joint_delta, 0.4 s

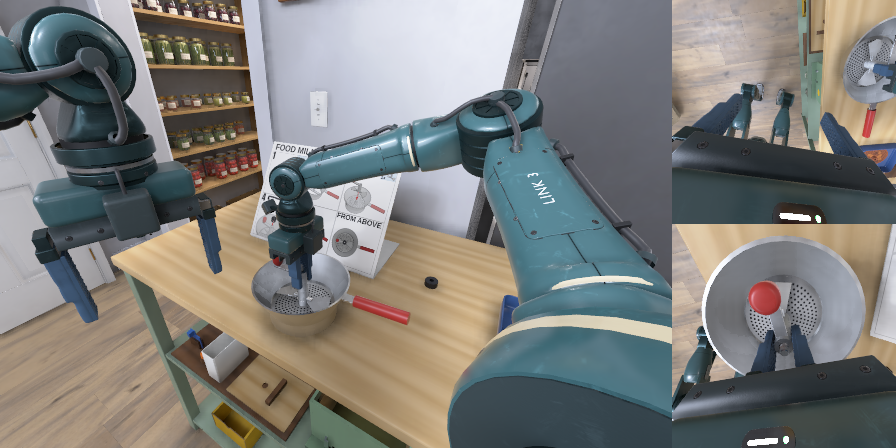R joints -57 136 46 91 114 -72 13, 498 -290 88, -2 -1 -100, 35 -94 0, 22. L joints 117 3 -89 78 -64 98 -103, 412 -60 251, 0 0 -100, 0 -100 0, 110. Torso joints 355. Base. Camera 100 -57 451, 69 -56 -47, -63 -78 0

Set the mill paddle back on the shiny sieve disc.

R500500500501501500501526 B500500500
